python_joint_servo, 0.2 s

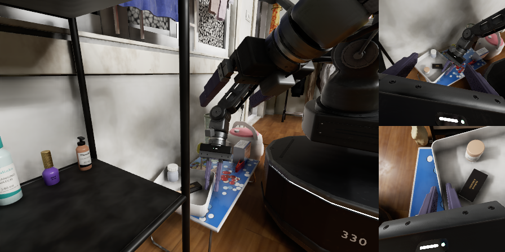R joints -49 95 -13 60 54 36 74, 376 349 178, -19 50 -84, 93 36 0, 22. L joints -10 -26 -84 122 25 62 51, 266 468 499, 72 -41 -56, -54 -84 -7, 110. Torso joints 64. Camera 95 827 553, 59 -76 -28, -79 -62 0
right.servo_j([-0.861, 1.654, -0.230, 1.052, 0.942, 0.634, 1.287])
right.gripper.move(0.022)
left.servo_j([-0.175, -0.460, -1.465, 2.121, 0.430, 1.088, 0.889])
left.gripper.move(0.110)
torso.move(0.064)

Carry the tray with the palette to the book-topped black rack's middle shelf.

right.servo_j([-0.859, 1.654, -0.229, 1.054, 0.943, 0.631, 1.284])
